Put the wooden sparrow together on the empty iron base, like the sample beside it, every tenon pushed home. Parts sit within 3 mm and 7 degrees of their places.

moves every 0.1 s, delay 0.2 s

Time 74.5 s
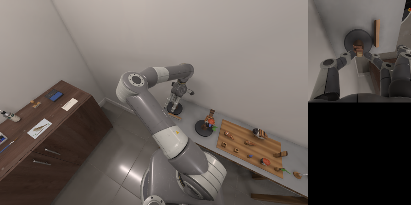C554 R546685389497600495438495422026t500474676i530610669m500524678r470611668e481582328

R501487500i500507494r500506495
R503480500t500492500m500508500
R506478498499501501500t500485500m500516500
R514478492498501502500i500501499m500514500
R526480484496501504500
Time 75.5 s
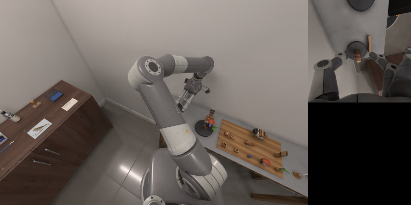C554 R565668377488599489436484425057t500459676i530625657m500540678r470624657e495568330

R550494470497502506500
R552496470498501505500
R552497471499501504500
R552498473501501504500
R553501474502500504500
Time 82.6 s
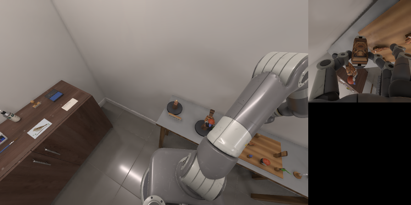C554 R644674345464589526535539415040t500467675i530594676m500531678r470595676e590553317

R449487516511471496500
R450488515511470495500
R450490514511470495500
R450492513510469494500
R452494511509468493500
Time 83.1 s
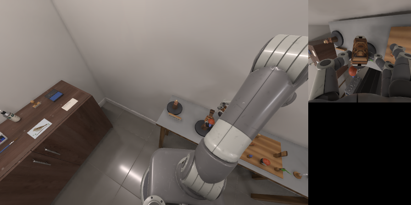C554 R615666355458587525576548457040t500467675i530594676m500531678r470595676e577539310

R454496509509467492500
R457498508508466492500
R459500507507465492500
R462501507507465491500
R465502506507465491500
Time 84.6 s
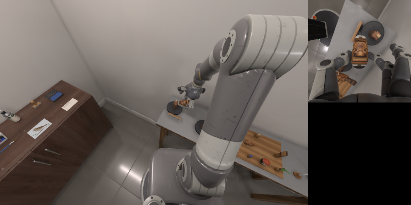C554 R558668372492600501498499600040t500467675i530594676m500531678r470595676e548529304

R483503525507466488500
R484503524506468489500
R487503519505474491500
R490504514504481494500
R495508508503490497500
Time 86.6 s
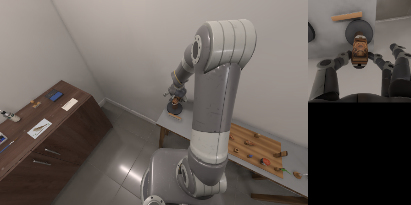C554 R546678389513597521422497562040t500467675i530594676m500531678r470595676e537534313

hold
R500501500
hold
hold
Rt500510498m500484496
Rt500503500m500494499
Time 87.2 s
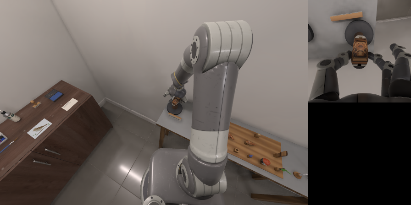C554 R546680389513597521421497562040t500467675i530594676m500531678r470595676e537535314

Rt500499500m500501500
Rt500498500m500502500
Rt500497500m500503500
Rt500496500m500504500
Rt500494500i500513493m500505500r500513493
Rt500496500i500522488r500520489
Rt500497500
Ri500513492r500516489
R500498500i500510492r500511492
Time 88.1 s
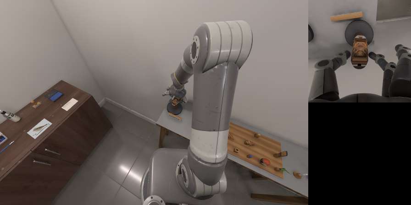C554 R546680389513597521421497562054t500460676i530610668m500538678r470609668e537535314

R499491498i500508493r500509493
R499484496t500504500i500506495m500496500r500505496
R501480494499501500500t500505500m500495500
R505480491t500505500m500495500
R518482485498502500500t500505500m500495500
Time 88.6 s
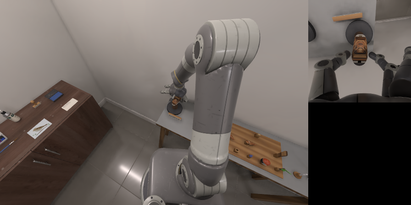C554 R546675388513597521421497562052t500461676i530624657m500537678r470625657e537533311

R532485479497505500500t500502499i500499501m500496499r500499501
R543489474496507501500t500507499i500496504m500490498r500497503
R549494470494507502500t500502500i500499500m500497500r500499500
R552497468494508502500t500506499i500498502m500492498r500498502
R553498469495509502500t500499501i500504497m500504501r500502498
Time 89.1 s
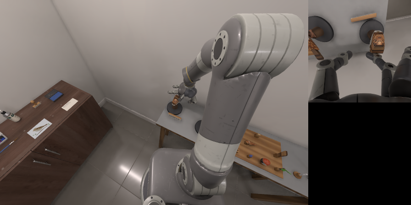C554 R561667377513598515427499568036t500468675i530623658m500527677r470623658e543527301

R552500469495510502500
R552502468495511502500i500503497
R551503468496511502500r500503497
R551503468496512503500i500502498
R551504468496513503500
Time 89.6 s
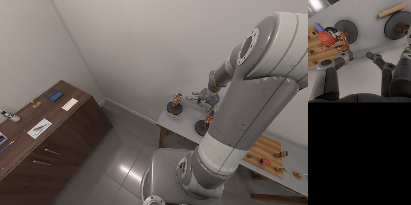C554 R590667359510599504440503580038t500468676i530623659m500530678r470622660e553526296

R551505468497513503500
R550505469498513503500
R549505468498514503500
R550506469498515502500
R550507469498515502500
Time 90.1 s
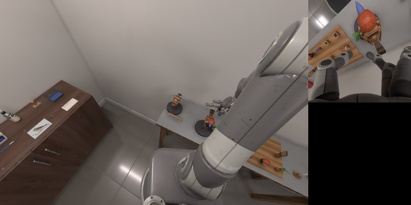C554 R615669343504600498459504591039t500468676i530623659m500530678r470622659e565528296

R550507469499515503500
R550506469500515503500
R550507470500515502500
R550508470500515501500
R551508470501515501500
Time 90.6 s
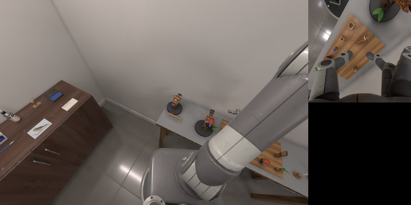C554 R645673324496600496489504599039t500468676i530623659m500530678r470622659e581534297

R551508471502515501500
R551509472502514501500e534524497
R550509472502515501500
R551510472503515501500
R551510472503515500500
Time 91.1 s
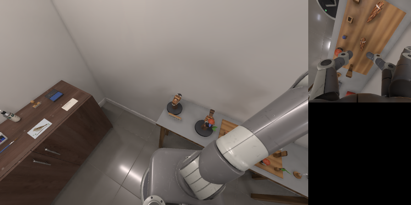C554 R673678308492600499517502598039t500468676i530623659m500530678r470622659e600546296

R549511474503514499500
R546512477503514499500
R537511481503511499500
R526510487502508499500
R513510494
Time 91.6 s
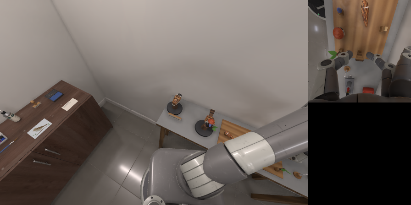C554 R700684294491599507544498590039t500468676i530623659m500530678r470622659e619563289

R504510499501501498500
R501506501
R500502500
R499500500500500500500
hold
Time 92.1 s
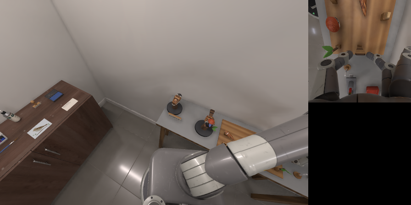C554 R705688291493599509548496587039t500468676i530623659m500530678r470622659e624570286

hold
R501507501
R502514501
R502517501
R500515502
R498511501
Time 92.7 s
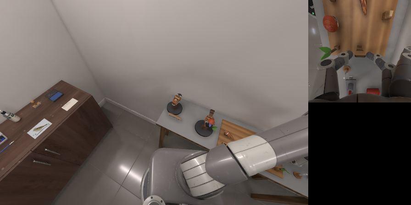C554 R705693291493599509548496587039t500468676i530623659m500530678r470622659e626572286

R499506501
R500503500
R500501500
hold
Rt500505500i500502498m500496500r500503497
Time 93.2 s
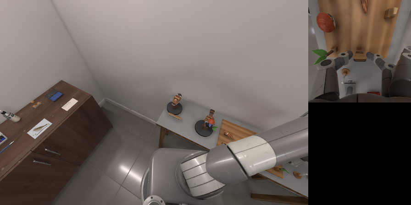C554 R705697292493599509548496587039t500468676i530623659m500530678r470622659e627575286

hold
Rt500505500m500495500
Rt500505500m500496500r500503497
Rt500505500m500496500
Rt500505500m500496500
Rt500505500m500496500
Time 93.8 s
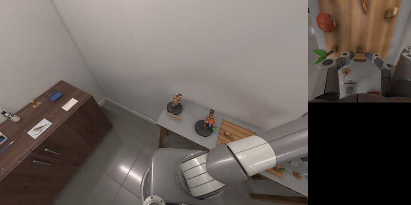C554 R705697292493599509548496587028t500473676i530622659m500525678r470621660e627575286

Rt500501500m500499500
Rt500503498i500501499m500494498r500503498
Rt500506497i500497502m500489496r500499501
Rt500508497i500493505m500487495r500494505
R500497500i500492506r500492506
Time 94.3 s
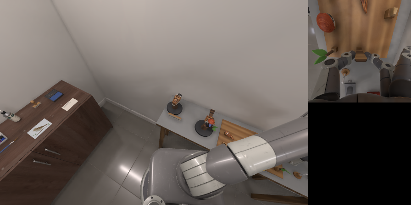C554 R705697292493599509548496587023t500477676i530622660m500523678r470621660e627575286

R500494500t500508497i500495504m500488496r500491507
R500491500i500498501r500493505
R499489500r500492505
R500487500
R500487500t500508498i500503498r500495503
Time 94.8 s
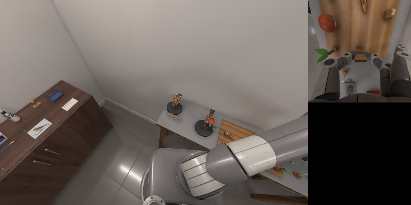C554 R705695292493599509548495587020t500478675i530608670m500521677r470612667e626574286

R500491500r500494503
hold
Rr500495502
Ri500503498r500495502
R499500500r500495502
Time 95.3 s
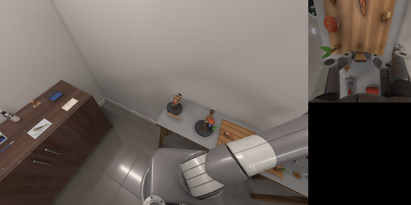C554 R705690292493599509548495587020t500478676i530605672m500521677r470603673e625571286

R497496501499500500500
R493492502497500499500
R484490503493501498500
R475488505489501496500
R465486508485499494500
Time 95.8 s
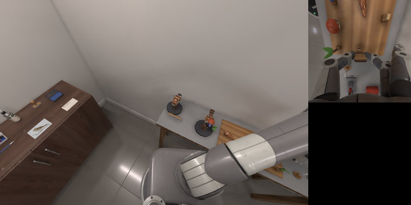C554 R703688292494600506549498587020t500478676i530605672m500521677r470596676e623569287

R459484510483499493500
R456483511483498492500
R455484511484497491500e451473529
R455484512485496491500e453473517
R455484513486496490500e454476513
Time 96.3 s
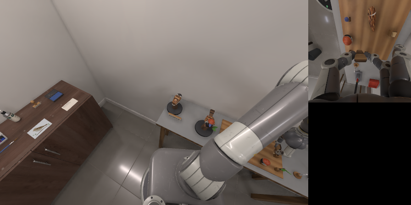C554 R683680296507598479548515586020t500478676i530605672m500521677r470596676e603553305

R455485514486495489500e454479511
R455486515487494488500e455482508
R455486516489493488500e457484504
R456486516490493488500e460486501
R457487516491492487500e464488500
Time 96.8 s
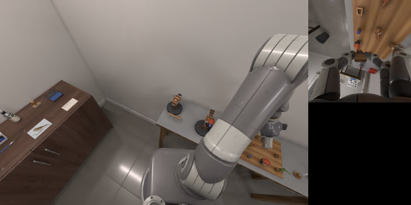C554 R659671303530586459545525586020t500478676i530605672m500521677r470596676e577540311

R458488517491491486500e463492503
R458489517492491486500
R457489517494491486500
R457490517495490485500
R457490518495489485500
